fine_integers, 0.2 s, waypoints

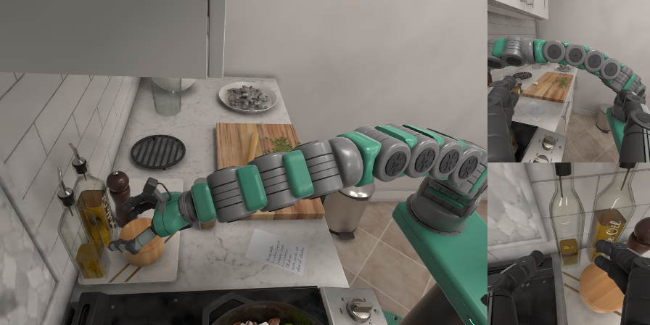R 982 -83 179, 84 -20 -50, -23 -97 0, 66, tips 0 -41 145, 12 42 147, -12 42 147. L 416 216 346, 9 -99 -7, -100 -9 1, 126, tips 0 75 145, 12 -74 147, -12 -74 147. Camera 867 347 707, -19 -74 -65, -98 19 8
98236,-8307,17905,26092,-3053,14965,6589,0,-4145,14543,1152,4155,14661,-1151,4155,14661,41570,21629,34563,13324,-12077,12335,12610,0,7515,14544,1152,-7409,14653,-1151,-7409,14653

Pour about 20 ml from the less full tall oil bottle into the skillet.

99946,-9006,16603,25716,-3229,15430,6228,0,-4031,14540,1152,4044,14661,-1152,4043,14661,41563,21655,34565,13325,-12078,12335,12610,0,7515,14544,1151,-7410,14652,-1151,-7410,14652
